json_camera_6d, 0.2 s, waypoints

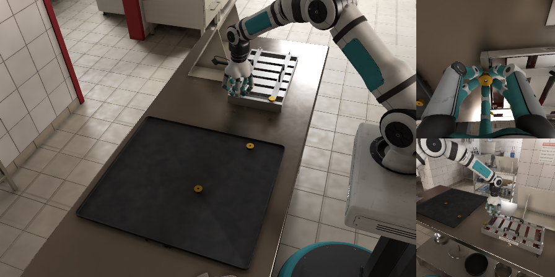R 119 -186 1448, 4 72 69, 98 -17 12, 28, tips 0 -23 146, 21 -6 146, 12 17 146, -13 17 146, -21 -7 145. Base. Camera 933, -4 -72 -69
{"arm": {"position": [0.119, -0.186, 1.448], "rotation": [-0.205, -0.671, 0.713, 0.978, -0.172, 0.119], "gripper": 0.028, "thumb": [0.000, -0.023, 0.146], "index": [0.021, -0.006, 0.146], "middle": [0.012, 0.017, 0.146], "ring": [-0.013, 0.017, 0.146], "little": [-0.021, -0.007, 0.145]}, "base": [0.000, 0.000, 0.000]}

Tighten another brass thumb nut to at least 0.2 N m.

{"arm": {"position": [0.119, -0.186, 1.448], "rotation": [-0.626, -0.520, 0.581, 0.778, -0.458, 0.429], "gripper": 0.030, "thumb": [0.000, -0.023, 0.146], "index": [0.023, -0.007, 0.147], "middle": [0.014, 0.019, 0.147], "ring": [-0.014, 0.019, 0.147], "little": [-0.021, -0.007, 0.145]}, "base": [0.000, 0.000, 0.000]}
